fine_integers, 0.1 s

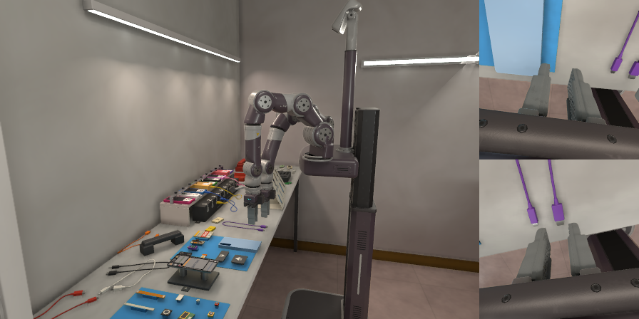R 287 214 872, 0 0 -100, -6 -100 0, 25. L 309 358 895, 0 0 -100, -7 -100 0, 24. Base. Camera -5 1551 1408, 29 -94 -20, -96 -29 -1
28671,21403,87203,31385,-872,-32,2478,30884,35787,89501,31367,-1073,39,2434,0,0,0

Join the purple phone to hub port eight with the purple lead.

29266,21402,86113,31399,-876,-34,2478,30925,35712,89493,31385,-1077,25,2434,0,0,0
